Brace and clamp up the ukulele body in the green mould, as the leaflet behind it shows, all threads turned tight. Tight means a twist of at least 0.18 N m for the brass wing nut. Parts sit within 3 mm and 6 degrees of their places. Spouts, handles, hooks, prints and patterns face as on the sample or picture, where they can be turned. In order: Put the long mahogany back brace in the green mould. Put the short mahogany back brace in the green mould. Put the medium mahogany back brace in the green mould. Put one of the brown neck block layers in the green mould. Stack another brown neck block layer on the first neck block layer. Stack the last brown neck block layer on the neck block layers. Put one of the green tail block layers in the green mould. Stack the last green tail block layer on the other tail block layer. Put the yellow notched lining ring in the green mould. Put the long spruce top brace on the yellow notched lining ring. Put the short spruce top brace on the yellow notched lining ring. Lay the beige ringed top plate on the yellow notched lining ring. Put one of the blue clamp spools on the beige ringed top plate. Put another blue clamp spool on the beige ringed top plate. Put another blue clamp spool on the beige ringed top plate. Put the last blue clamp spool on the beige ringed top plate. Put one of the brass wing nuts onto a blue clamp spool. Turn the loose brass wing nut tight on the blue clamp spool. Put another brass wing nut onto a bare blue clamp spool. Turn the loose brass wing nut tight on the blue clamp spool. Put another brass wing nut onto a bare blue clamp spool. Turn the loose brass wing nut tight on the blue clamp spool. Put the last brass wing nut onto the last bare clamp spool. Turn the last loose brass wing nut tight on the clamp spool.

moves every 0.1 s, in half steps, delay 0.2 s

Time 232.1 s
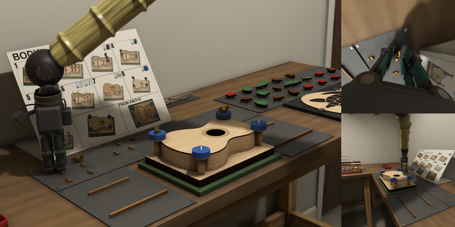C519 R426632547499600500486500599026e528510563

hold
hold
hold
hold
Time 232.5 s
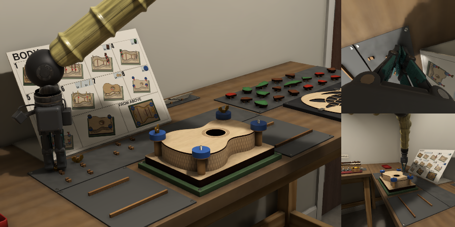C519 R427632547499600500486500599002e528510563

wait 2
R500486500
R505470498
R528454491498494499500
R555444482498486499500
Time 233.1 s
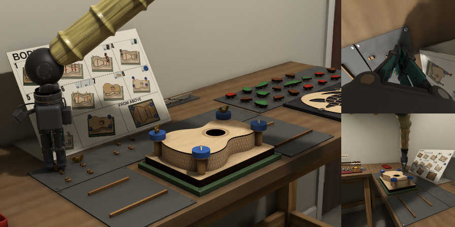C519 R427630547499600500486500599002e528510563

R580444476500480500500
R594452474501476498500e553418528
R604460472499474497500e556424531
R605466470499474497500e556430527
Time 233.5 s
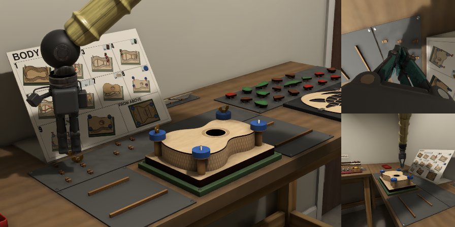C519 R440619543499600500475500597002e535495565

R606468468499472497500e557434520
R606470468499472497500e556440518
R609472467499472497500e556442518
R608474469500472500500e557446516
